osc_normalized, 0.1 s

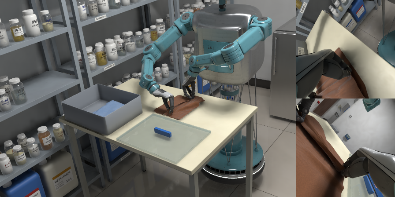R 530 -79 26, 16 36 -92, -5 93 35, 0, tips 12 43 124, 21 48 125, 2 49 125. L 328 -70 26, 17 35 -92, -6 93 35, 0, tips 12 -44 124, 22 -50 126, 4 -50 126. Base. Camera 1858 994 953, -66 -61 -44, -63 76 -12

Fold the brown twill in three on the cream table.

[0.001, 0.014, 0.002, -0.013, 0.000, -0.006, 1.00, 0.000, 0.000, 0.000, 0.000, 0.000, 0.000, 0.000, 0.000, 0.000, 0.001, 0.012, 0.001, -0.015, -0.002, -0.007, 1.00, 0.000, 0.000, 0.000, 0.000, 0.000, 0.000, 0.000, 0.000, 0.000, 0.000, 0.000, 0.000]
